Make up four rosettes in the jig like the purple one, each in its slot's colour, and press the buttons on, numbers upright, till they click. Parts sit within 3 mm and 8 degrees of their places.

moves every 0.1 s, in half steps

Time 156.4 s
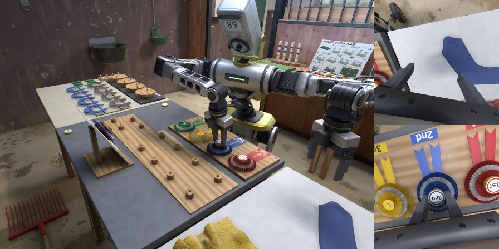C527 R533626448512599508560500420035e476560494 L598607383500600499523499403095e654565428

R500524500
R500524500
R498530500
R498536500
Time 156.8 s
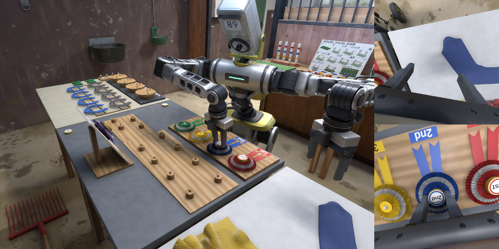C527 R533627448512599508560499420035e476562494 L598607384500600499523499403095e654565428

R498536500
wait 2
R498528500
R498520502
R498510502
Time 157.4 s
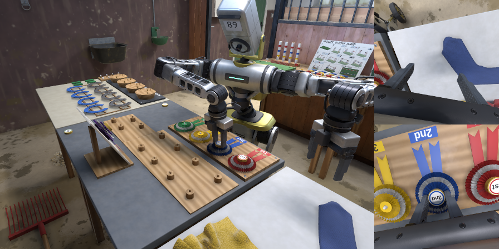C527 R533627448512599508560499420035e476562494 L598607384500600499523499403095e654565428

R498504502502500500513
R498502500
R500502500
hold
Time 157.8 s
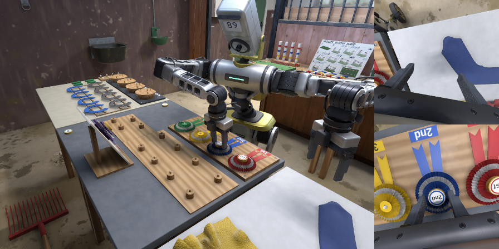C527 R533628448512599509560500420048e476562494 L598607383500600499523500403095e654565428

R500498500500500502504
R500486500
R500474500
R496468501
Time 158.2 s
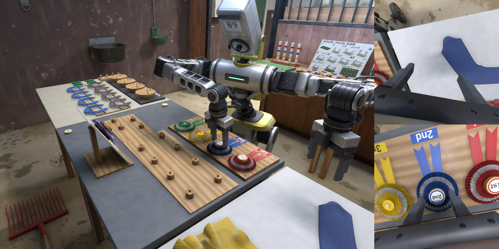C527 R533626448511599509560500420052e476560494 L598607383500600499523499403095e654565428

R487468504500502498500
R469476513500510498500e475482526
R447484523501522496500
R423492532503540494500
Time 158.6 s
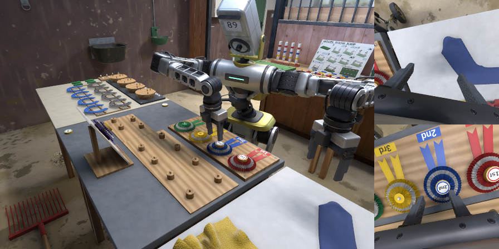C527 R527619451514599508554499416052e471557500 L598607383500600499523500403095e654565428

R407498540506556491500
R397500542504564489500
R390500543502568488500e431506611
R388500542502568488500e442506617
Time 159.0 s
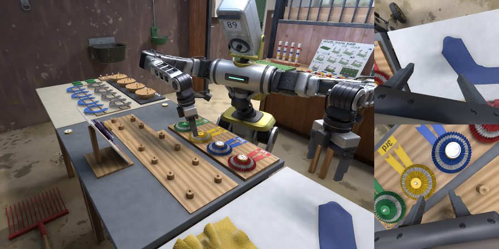C527 R505619460524597501510499401052e455558521 L598607383500600500523500403095e654565428

R386498542500568488500e453514619
R387500540498570487500e466518618
R386500536498570487500e477518612
R382500533496568489500e487522601
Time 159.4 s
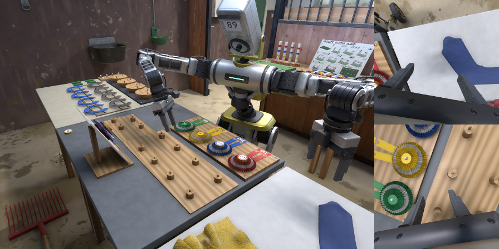C527 R480619468530594486459500409052e447562546 L598607383500600500523500403095e654565428

R378500530494568491500e496518599
R378500530493570493500
R377498526491570492500
R376498524491570494500
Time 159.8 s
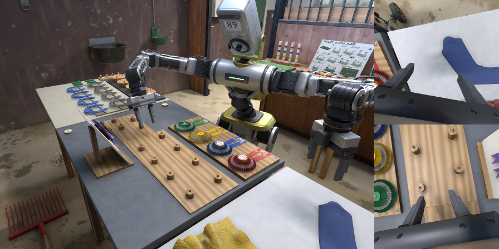C527 R454618475524591466419500441052e448566565 L598607383500600500523500403095e654565428

R374500523489570494500
R372500521489570496500
R370500519488570498500
R369498516488570500500
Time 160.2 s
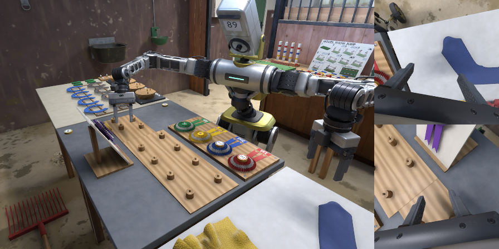C527 R426618480505587450400500490052e449570574 L598607383500600499523500403095e654565428

R367498516487570502500
R367498516489572504500e499494494
R367498516489572504500e495490481
R365496514489570506500e492488466
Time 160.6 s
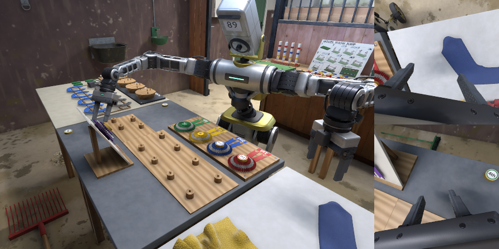C527 R401618483480583447407501536052e449569573 L598607383500600499523499403095e654565428

R367498514490570508500e490494455
R369500514492570511500e489492439
R377506516494566509500
R396512513495548507500
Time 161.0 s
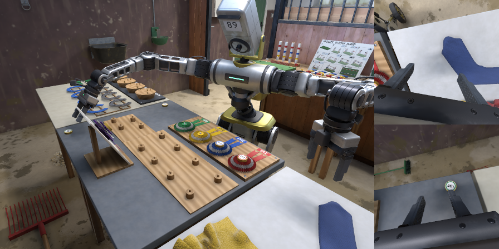C527 R369618488448577462442501581052e447568561 L598607383500600499523499403095e654565428

R419524509497528506500
R449528503499512504500
R478526498502504502500
R494516497
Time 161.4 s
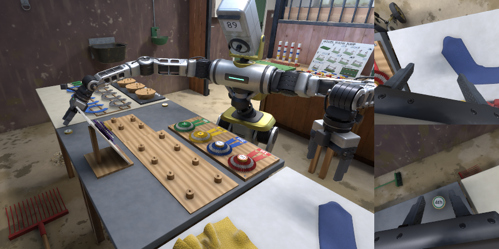C527 R357624489442575469454501589052e446572550 L598607383500600499523499403095e654565428

hold
hold
hold
R500508498
R500520498
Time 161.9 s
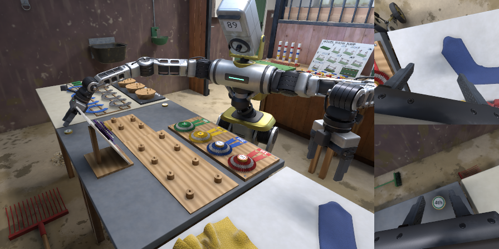C527 R357625489442575469453500588052e446573549 L598607383500600499523499403095e654565428

R501532496
R501540496
R501536496
R500526498
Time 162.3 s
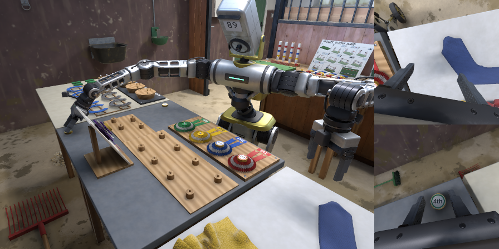C527 R357632489442575469453500588052e446576547 L598607383500600499523499403095e654565428

R502514500
R500508500500500500460
R500504500500500500460
R500500500500500500463
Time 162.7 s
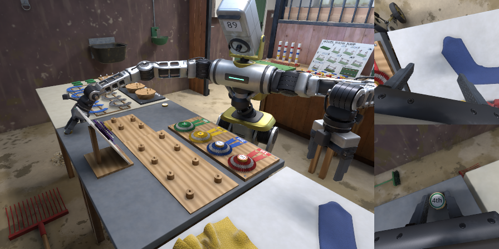C527 R357635488442575469453500588035e446577547 L598607383500600499523499403095e654565428

hold
R500498500
R500488500
R500474500
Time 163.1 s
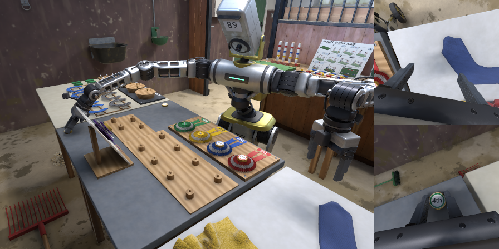C527 R357633489442575469453500588034e446577547 L598607383500600499523500403095e654565428

R504448499
R515430497
R543432490500496500500
R570448485500492500500
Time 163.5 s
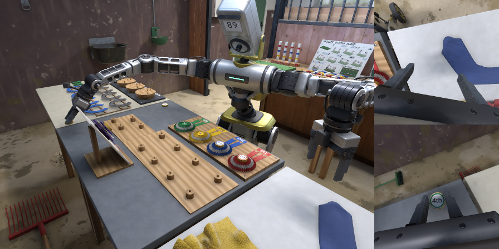C527 R362621487442575468452500588034e446570553 L598607383500600499523500403095e654565428

R596470477500486500500
R615488473500482500500
R624498470500482500500e509492552
R624500470500482498500e508490536
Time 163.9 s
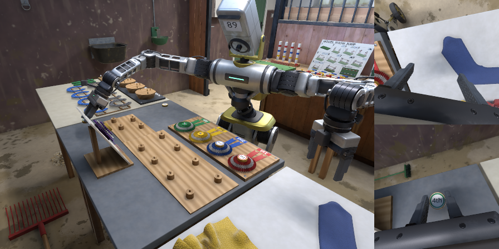C527 R388616481446574461442500581034e448566566 L598607383500600499523500403095e654565428

R624500470500482498500
R624502470500480498500
R624500468500480498500
R624500468500482498500
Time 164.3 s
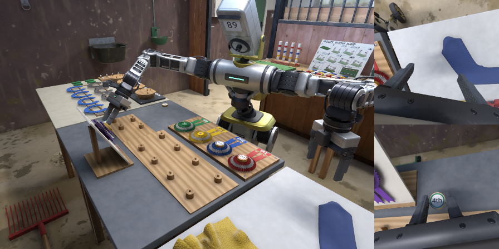C527 R414616475452575454431500572034e449566571 L598607383500600499523500403095e654565428

R624502470500482500500
R624500470500482500500e497488481
R624500470500482498500e495484471
R624500470500480498500e495484462
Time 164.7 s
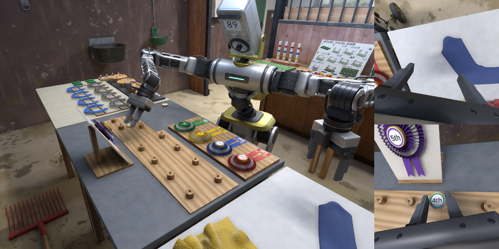C527 R441616468459575448422500563034e448564567 L598607383500600499523499403095e654565428

R623500472500480500500e497480453
R623500472500482500500e497480440
R621498472500482500500e501478427
R622498470500482498500e505476418
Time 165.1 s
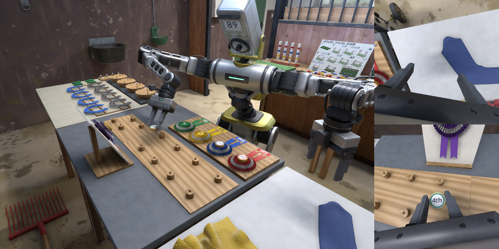C527 R467616462466575443414500551034e448560555 L598607383500600499523499403095e654565428

R623498472500482498500e511476410
R623500472500482500500e519478400
R621500472500482500500e528480395
R619498471500482500500e536482395
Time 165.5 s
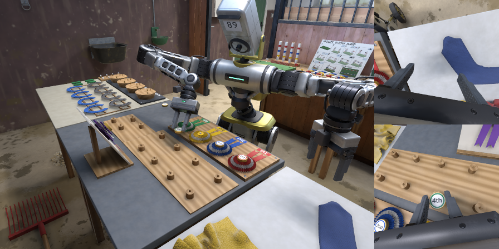C527 R494615456474575439408500539034e451555533 L598607383500600499523499403095e654565428

R608498475500484500500e540486406
R591500480500486500500e539490424
R562500485500490498500
R538498491500494498500
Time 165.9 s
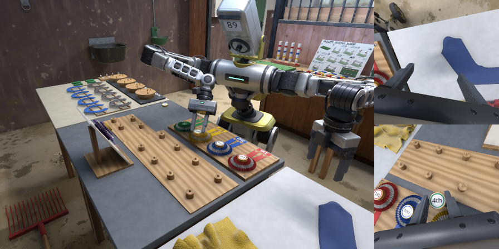C527 R511615452479575437405500531034e460553516 L598607383500600499523500403095e654565428

R517500497500496500500
R504500499
hold
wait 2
B500500499
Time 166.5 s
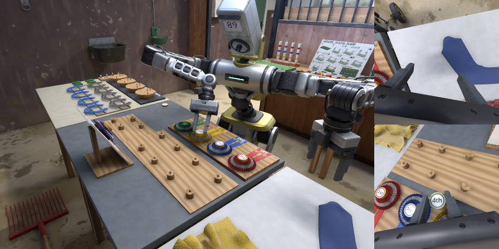C527 R512615452480575437405500530034e461553515 L598607383500600499523499403095e654565428

B498500491
B495500477
L498500502 B491500462
B487501448
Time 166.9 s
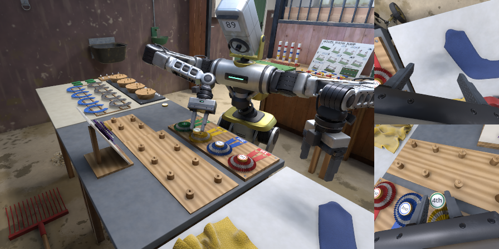C527 R509615457476575438407500536034e461553523 L590607384500600500517500401095e649565424

R500500502 L498498500 B485501438
R500500502500502500500 L498498500 B483501431
B483501429
B484501431
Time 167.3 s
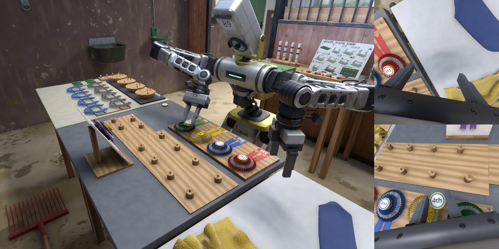C527 R500615477464575444416500554034e467553551 L565607388500600500497500400095e630565416

B485501437
B487501447
L502500500 B490500460
B495500475
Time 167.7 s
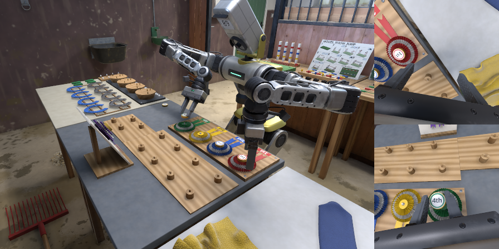C527 R496615493455575451426500567034e475553572 L546607396500600500481499402095e615565413

hold
R500500498 L503502496
hold
R500500498500498500500
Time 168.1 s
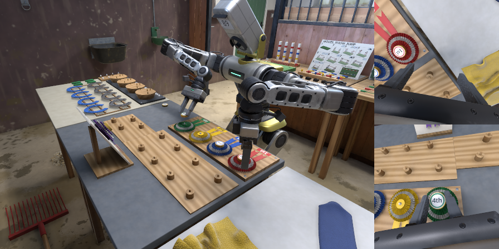C527 R496615495455575452427500569034e476553574 L544607396500600500479500402095e614565412

R500500500
hold
hold
hold
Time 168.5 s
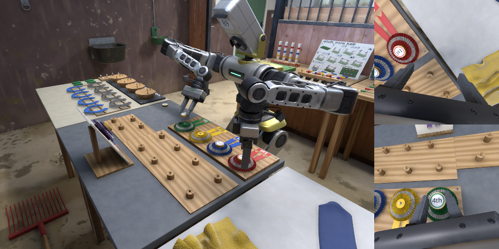C527 R496615495455575451427500568034e476553574 L544607396500600500479499402095e614565412

R500514500
R500528500
R500538498
R498542498
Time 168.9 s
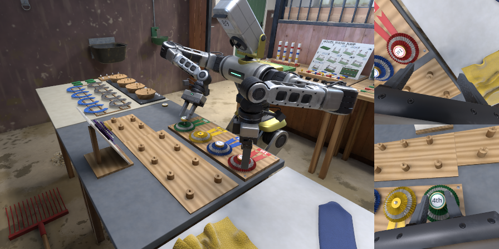C527 R496620495455575452427500568034e475556573 L544607396500600500479499402095e614565412

R500538500
R500528500
R500522500e499510492
R500526502e499510494
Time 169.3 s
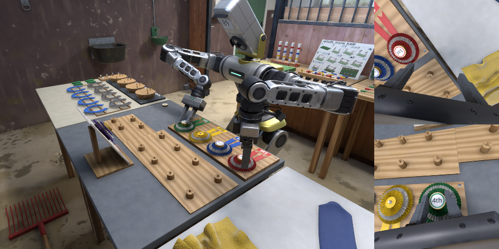C527 R496625494454574450427500568034e474560571 L544607396499600499479499402095e614565412

R500534502e499516492
R500540502
R500542502
hold
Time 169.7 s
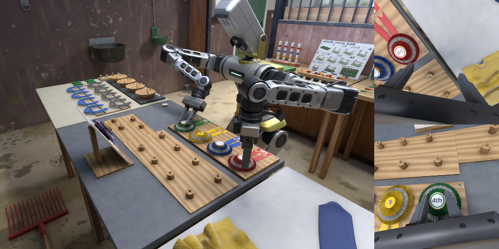C527 R496626494453572449427500568035e474561571 L545607397499600499479499402095e614565412

hold
R500530502
R500522502
R500512502507502493500
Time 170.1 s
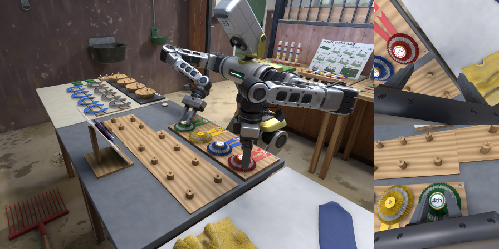C527 R496626494454573450427500568034e474560571 L544607396500600500479499402095e614565412

R502506502505502495514
R502504502
R500502500
hold
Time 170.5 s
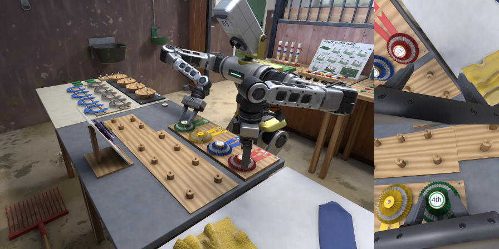C527 R496626495455575451427500568048e474560571 L544607396500600500479500402095e614565412

R500496500500500500504
R500488500
R500476502
R499468504
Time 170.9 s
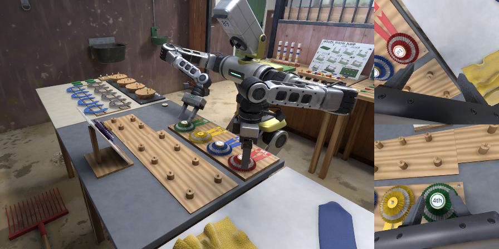C527 R496624495455575451427500568052e475559572 L544607396500600500479499402095e614565412

R496466509502500498500e505472519
R486474530505502497500e503474541
R476486554507506493500e500484567
R466496583513512486500e501492596
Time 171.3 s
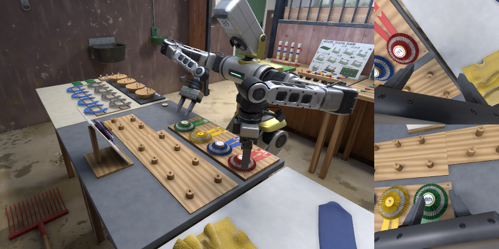C527 R493618501456577455428500570052e475554581 L544607396500600500479500402095e614565412

R458502604520516479500e509496614
R456504614523518476500e518504623
R456506616523518474500e526516623
R456506618522520471500e535522616
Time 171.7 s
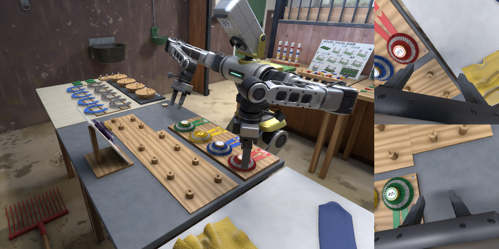C527 R483619528468591475439500579052e479555607 L544607396500600500479500402095e614565412

R456504618522520471500e541528607
R457504620522520471500e546530594
R458504618520520471500e548532582
R458506616520518471500e544536569
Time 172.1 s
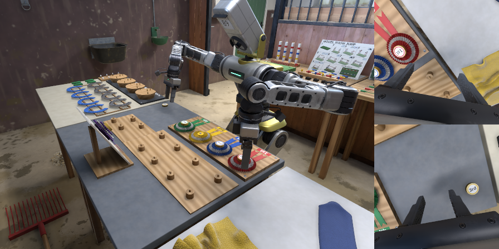C527 R475619550483598489450501587052e489562628 L544607396500600500479500402095e614565412

R459510612518518471500e538532550
R463518599512514478500
R469526578508508487500
R479530549
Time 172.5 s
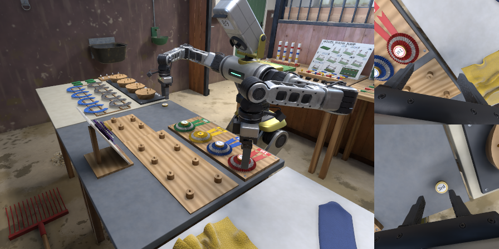C527 R467624572500600499459501591052e497569638 L544607396500600500479500402095e614565412

R488526522504502499500
R497514508
R500506502
hold
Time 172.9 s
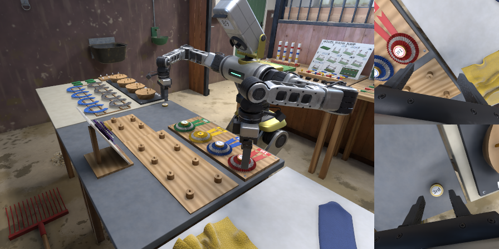C527 R466626574500600500459500591052e498570639 L544607396500600500479499402095e614565412

hold
R500508500
R500518500
R500532500
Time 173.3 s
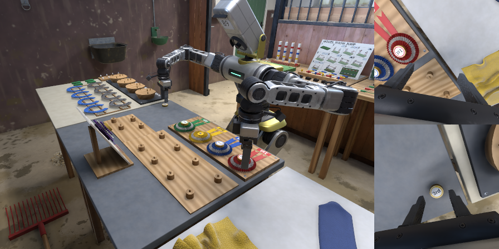C527 R466629574500600500459500591052e498570639 L544607396500600500479499402095e614565412

R500540500
R502536500
R502524500
R500514500
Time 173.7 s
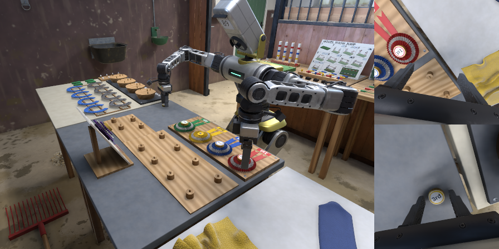C527 R467636574500600500459500591052e497572639 L544607396500600500479499402095e614565412

R500508500498502500460
R500504500500502500460
R500500500500500500460
R500500500500498500490
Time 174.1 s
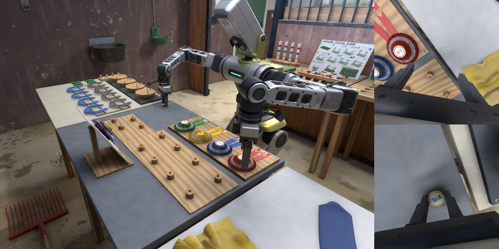C527 R466637574500600500460500592035e497572639 L544607396500600500479499402095e614565412

R500498500500500500490
R500486500500500500490
R500468498
R503444492
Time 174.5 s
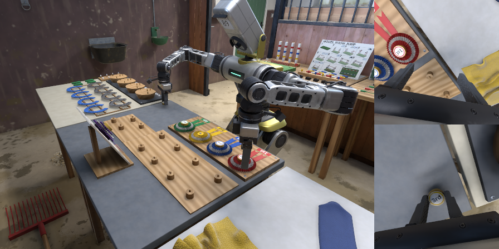C527 R467632574500600500460500592035e498571639 L544607396500600500479499402095e614565412

R508428481
R523434451500502500500e475464471
R539454422
R549476399500504500500
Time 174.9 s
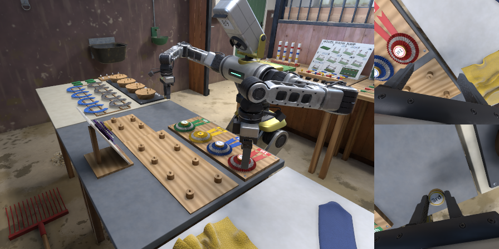C527 R473619561500600500461500592035e493565633 L544607396500600499479499402095e614565412

R554492386500504500500
R557500380500504500500e443452392
R559500379498504500500e453452381
R559500381498504498500
